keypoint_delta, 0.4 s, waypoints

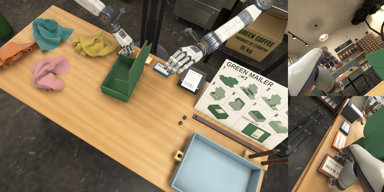R -43 868 719, 0 100 -1, 83 -1 -56, 53, tips 16 12 124, 21 80 125, 4 80 125, -13 80 121, -27 76 109. L 144 591 400, -65 53 -55, 41 85 34, 52, tips 15 -13 125, 21 -80 126, 4 -80 125, -12 -81 122, -27 -83 109. Base. Camera 884, 6 90 43, 100 -7 0

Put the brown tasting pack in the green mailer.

R500426493511499493488499508t500516498i500491499m500494499r500497500l500500500 L500500500498497499502504502t500500500i500500500m500500501r500501500l500501500 B500500500
